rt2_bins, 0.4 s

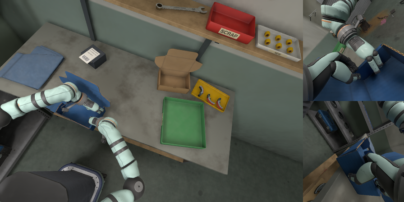R 511 -98 873, 26 4 -96, 2 100 5, 6, tips 11 33 102, 14 52 104, 1 51 104. L 557 -87 932, 12 -7 -99, 1 100 -7, 10, tips 12 -27 104, 17 -49 104, 3 -52 105. Base. Camera 336 -354 1757, 43 0 -90, 30 -94 15

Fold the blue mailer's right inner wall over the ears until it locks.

0 128 128 128 128 128 128 195 129 122 129 129 134 129 128 133 129 128 129 127 128 128 128 214 128 128 128 129 127 128 128 128 128 128 128 128
